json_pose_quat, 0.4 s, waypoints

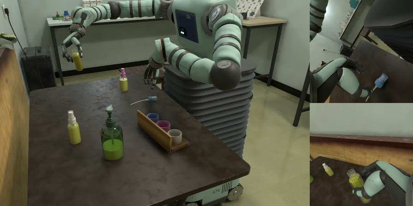R 630 -5 951, -19 70 -69, 97 2 -24, 25, tips 11 19 104, 18 56 106, 3 57 106. L 347 98 822, 18 -1 -98, -1 100 -1, 44, tips 13 -11 104, 20 -68 105, 5 -68 105. Base. Camera 716 1052 1235, -34 -83 -44, -92 38 -1
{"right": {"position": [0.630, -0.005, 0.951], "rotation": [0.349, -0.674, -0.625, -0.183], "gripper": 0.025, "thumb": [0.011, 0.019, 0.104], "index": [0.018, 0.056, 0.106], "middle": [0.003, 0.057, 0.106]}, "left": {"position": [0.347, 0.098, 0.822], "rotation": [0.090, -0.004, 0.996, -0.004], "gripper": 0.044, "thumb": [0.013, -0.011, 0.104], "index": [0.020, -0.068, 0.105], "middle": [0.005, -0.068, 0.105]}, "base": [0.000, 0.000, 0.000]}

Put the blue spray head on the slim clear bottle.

{"right": {"position": [0.630, -0.004, 0.951], "gripper": 0.010, "thumb": [0.014, 0.049, 0.094], "index": [0.017, 0.036, 0.099], "middle": [0.004, 0.045, 0.102]}, "left": {"position": [0.344, 0.098, 0.805], "rotation": [0.087, 0.000, 0.996, -0.002], "thumb": [0.013, -0.012, 0.104], "index": [0.020, -0.067, 0.105]}, "base": [0.000, 0.000, -0.001]}
